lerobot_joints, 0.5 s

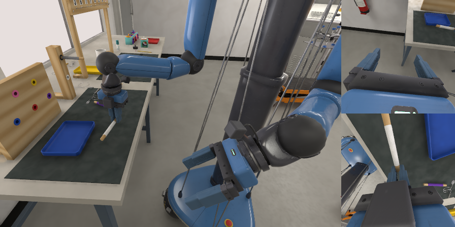R joints 22 -3 106 -2 -101 -54, 392 -348 69, 1 -4 -100, 52 -85 4, 11. L joints -5 -17 116 38 -58 124, 460 66 158, 59 -57 -57, -75 -66 -11, 94. Torso joints 815. Base. Camera 663 177 489, -62 -54 -57, -68 73 4
{"right_j1.pos": 21.6, "right_j2.pos": -3.4, "right_j3.pos": 105.5, "right_j4.pos": -2.1, "right_j5.pos": -100.8, "right_j6.pos": -53.6, "right_grip.pos": 12, "left_j1.pos": -4.9, "left_j2.pos": -16.9, "left_j3.pos": 116.4, "left_j4.pos": 38.2, "left_j5.pos": -57.6, "left_j6.pos": 124.3, "left_grip.pos": 100, "t1.pos": 815.4, "forward.pos": 0.0, "left.pos": 0.0, "turn_left.pos": 0.0}

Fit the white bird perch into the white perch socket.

{"right_j1.pos": 22.6, "right_j2.pos": -3.6, "right_j3.pos": 110.9, "right_j4.pos": -14.4, "right_j5.pos": -99.2, "right_j6.pos": -44.0, "right_grip.pos": 0, "left_j1.pos": -4.9, "left_j2.pos": -16.9, "left_j3.pos": 116.4, "left_j4.pos": 38.2, "left_j5.pos": -57.6, "left_j6.pos": 124.3, "left_grip.pos": 100, "t1.pos": 815.4, "forward.pos": -0.1, "left.pos": 0.1, "turn_left.pos": 0.0}
